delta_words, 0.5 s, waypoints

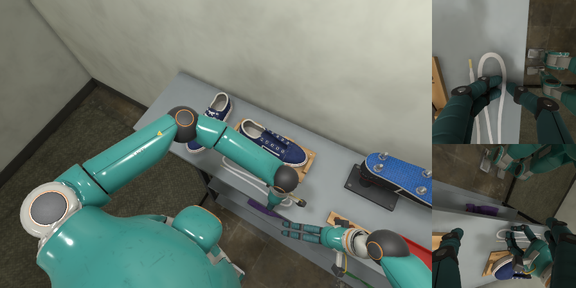R 182 789 81, -42 88 22, -89 -45 10, 126, tips 0 -75 146, 12 74 147, -12 74 147. L 111 896 202, 0 100 0, -59 0 -81, 6, tips 0 12 145, 12 -11 147, -12 -11 146. Base. Camera 1693, -9 90 42, 99 10 0

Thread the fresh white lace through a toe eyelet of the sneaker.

R right 0t500500500i500500500m500500500 L down 2 away 1 tipaway 0 close 6t500495500i500506500m500506500 B500500500
